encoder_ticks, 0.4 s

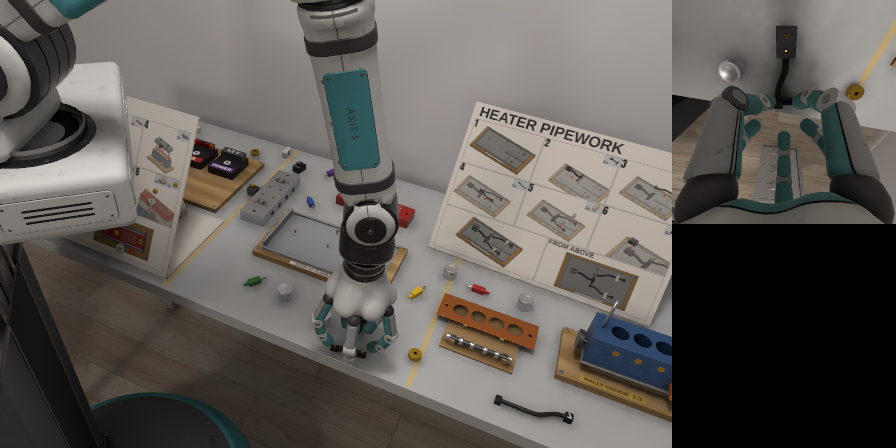R joints 22 49 118 0 13 64, 450 -158 49, 0 0 -100, 8 -100 0, 44, tips 0 -30 147, 28 -9 147, 18 24 147, -18 24 147, -39 -12 150. Torso joints 815. Base. Camera 208 -659 733, 28 72 -64, 95 -32 6
2300,2600,3394,2046,2199,2773,44,0,-30,147,28,-9,147,18,24,147,-18,24,147,-39,-12,150,815,0,0,2048

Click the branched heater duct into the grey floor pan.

2298,2592,3410,2044,2191,2765,45,0,-31,147,28,-10,147,18,25,147,-18,25,147,-28,-9,147,815,0,0,2048
